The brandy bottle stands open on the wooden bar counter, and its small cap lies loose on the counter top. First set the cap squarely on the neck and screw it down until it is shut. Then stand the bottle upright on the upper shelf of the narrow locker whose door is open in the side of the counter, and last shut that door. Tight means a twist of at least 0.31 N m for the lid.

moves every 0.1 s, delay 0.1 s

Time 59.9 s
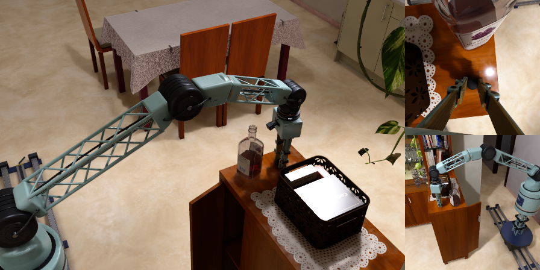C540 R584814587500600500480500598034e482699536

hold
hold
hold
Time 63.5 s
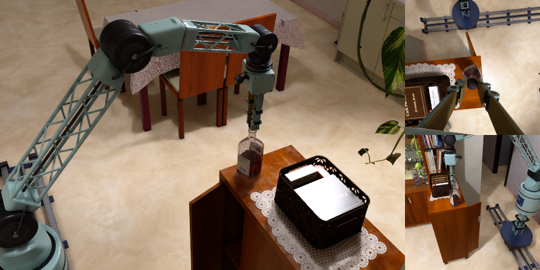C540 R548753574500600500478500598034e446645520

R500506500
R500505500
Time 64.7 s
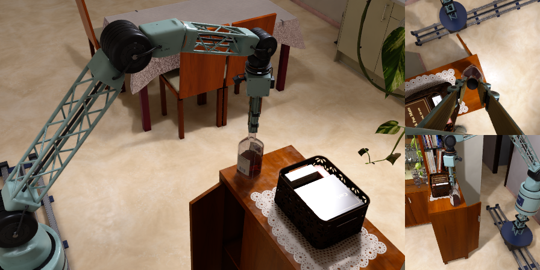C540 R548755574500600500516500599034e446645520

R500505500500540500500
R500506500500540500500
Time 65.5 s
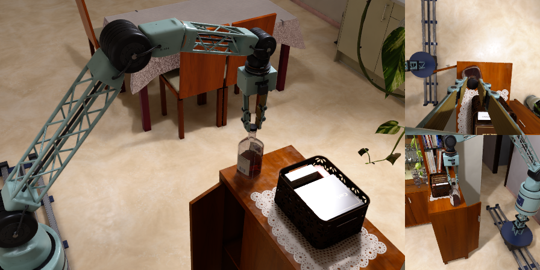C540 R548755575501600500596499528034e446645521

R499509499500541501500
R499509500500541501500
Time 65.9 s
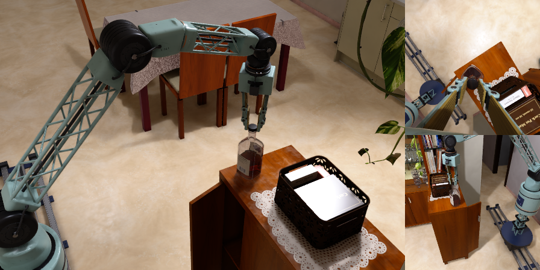C540 R549755574501600500595499468034e446645520

R499511500500540501500
R499511499500540501500
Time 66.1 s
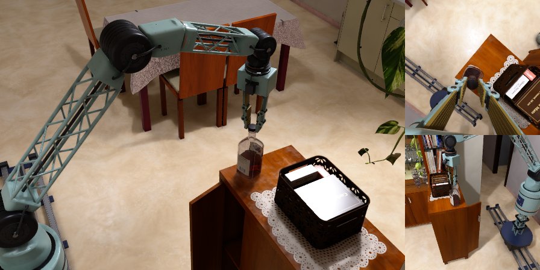C540 R549755574501600500581499441034e446645521

R499512500500540501500
R499512500500541501500
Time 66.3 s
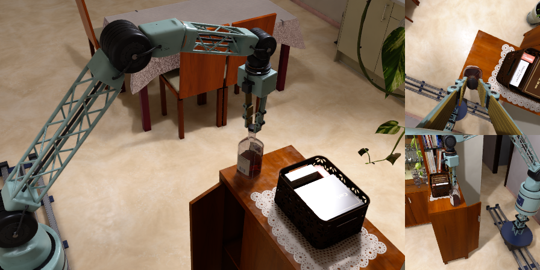C540 R549756574501600500554499416034e446645521

R499513500500541501500
R499513500500540501500
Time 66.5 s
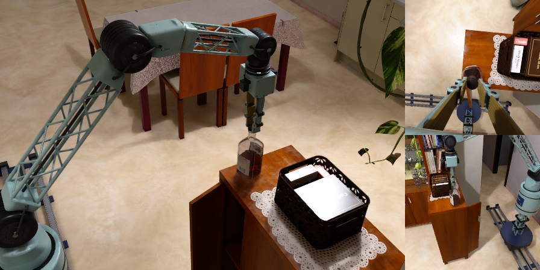C540 R549756574501600500526499403034e447645521

R499514500500540501500
R499514500500540501500
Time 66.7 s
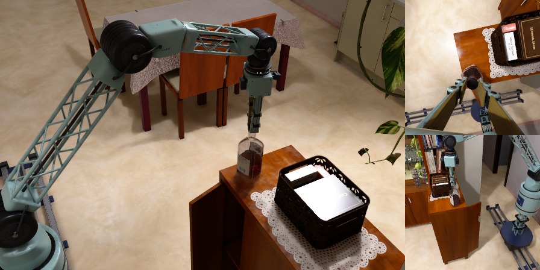C540 R549756574501600500496500400034e447646521

R498515500501541501500
R498515500501540500500
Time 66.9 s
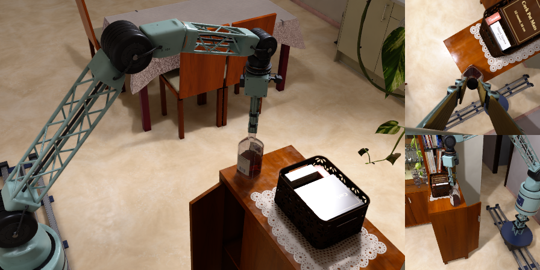C540 R549756574500600500474500403034e447646521

R498516501500540500500
R499516501500540501500
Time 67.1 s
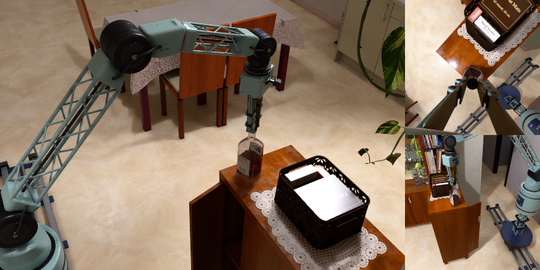C540 R548756574501600500447500415034e447645521

R500517501500540501500
R499517501501540500500
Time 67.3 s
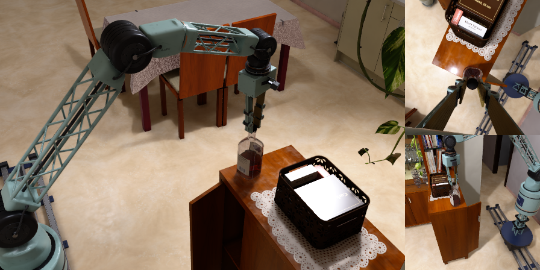C540 R549756574500600499424500435034e447645521

R498518501501538500500
R499519501500536500500
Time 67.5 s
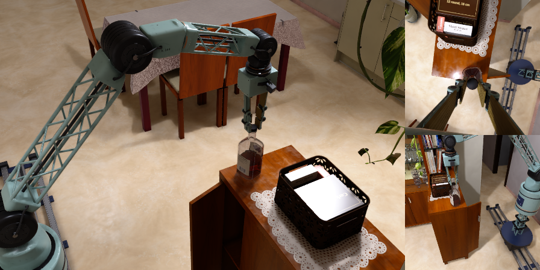C540 R548756574500600500406500466034e447645521

R499520501500530500500
R499521501500522500500
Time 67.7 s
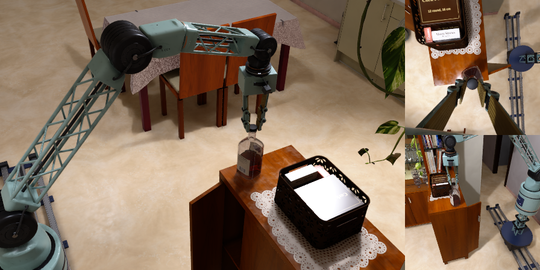C540 R548756574500600500401500484034e447646521

R500523501500518500500
R501524502500517500500
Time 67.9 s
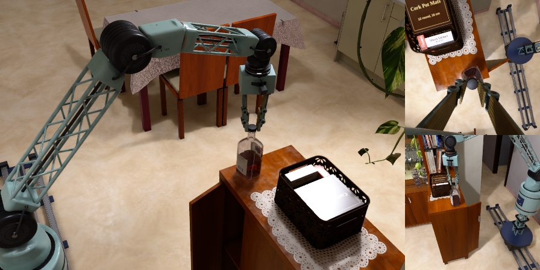C540 R548756574500600500400500498034e447646521

R501525501500516500500
R501527501500515500500
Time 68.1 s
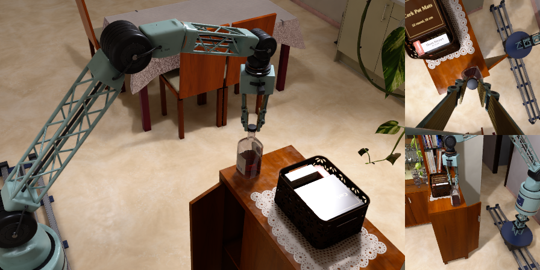C540 R548756574500600500400500509034e447646521

R502528501500513500500
R501529501500512500500
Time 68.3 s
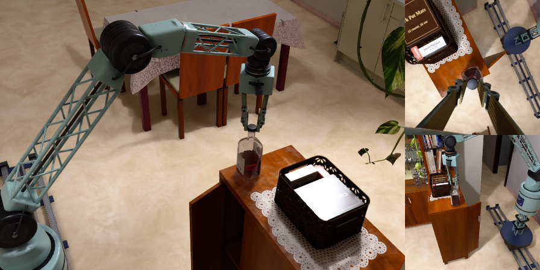C540 R548756574500600500402500517034e447646521

R501530501500511500500
R501530501500510500500
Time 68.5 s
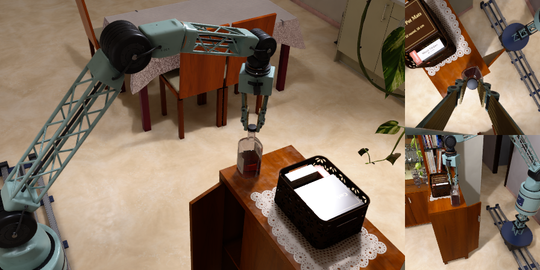C540 R548756574500600500403500526034e447645521

R501531501500508500500
R501531501500505500500
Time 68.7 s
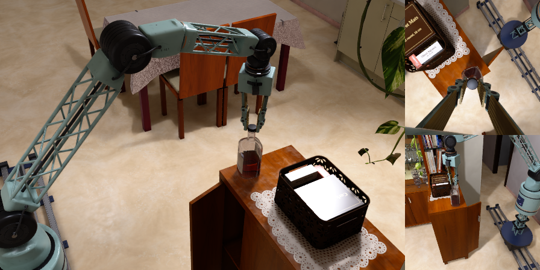C540 R548756574500600500405500530034e447646521

hold
hold
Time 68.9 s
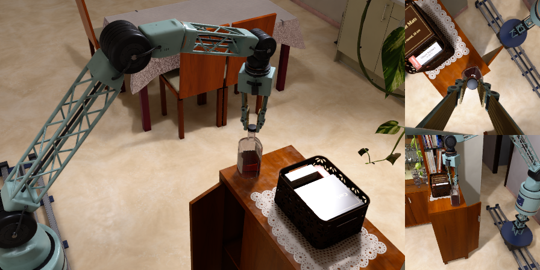C540 R548756574500600500405500531034e447645521

R501522501
R501513500500502501504
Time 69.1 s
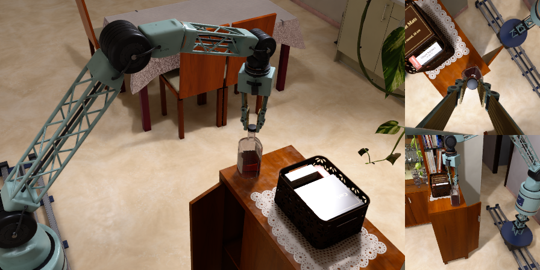C540 R548756574500600500405500531034e447645521

R500507500
R500501500500501500538
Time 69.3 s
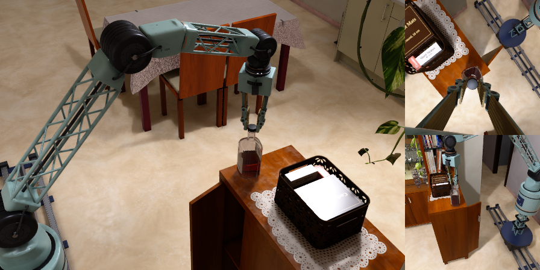C540 R548756574500600500405500532034e447645520

R499500500
hold
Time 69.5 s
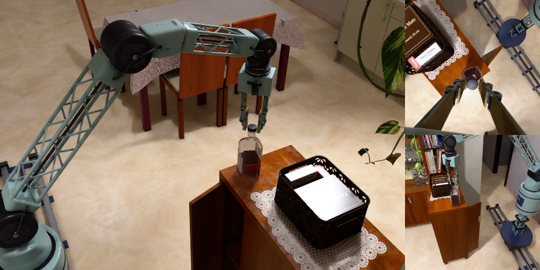C540 R548756574500600500405500532050e446645520

hold
hold
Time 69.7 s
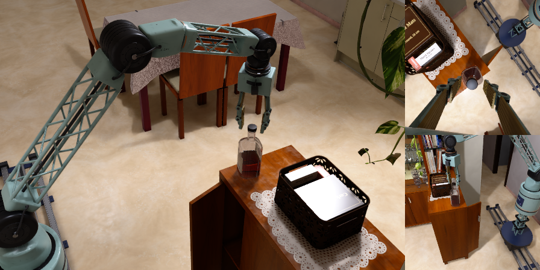C540 R548756574500600500405500533072e446645520

hold
hold
R500500500500496499500
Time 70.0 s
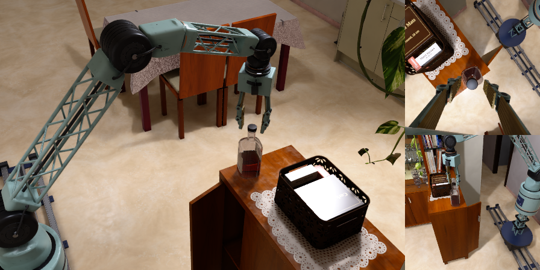C540 R548756574500600500405500533072e446645520

R500500500501491497500
R499500499502483495500
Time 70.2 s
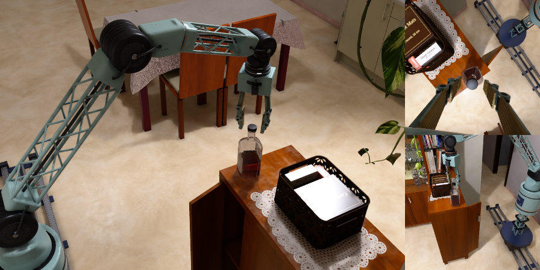C540 R548756574500600500405500530072e446645520

R499500499502475493500
R498500499502468491500
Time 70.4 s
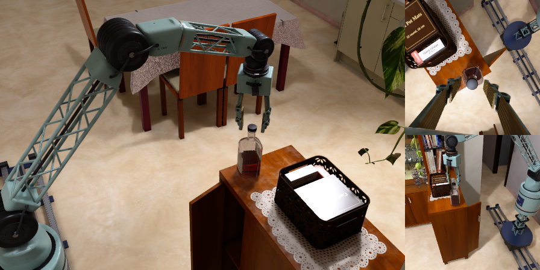C540 R548756574503600502402503519072e444642519

R497500499502464489500
R497500498500462487500
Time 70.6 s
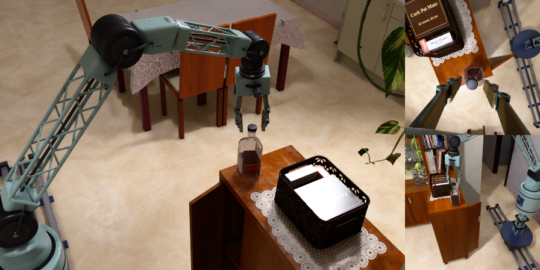C540 R547756574511599505401511489072e437636516

R498500498499462486500
R498502500498464485500
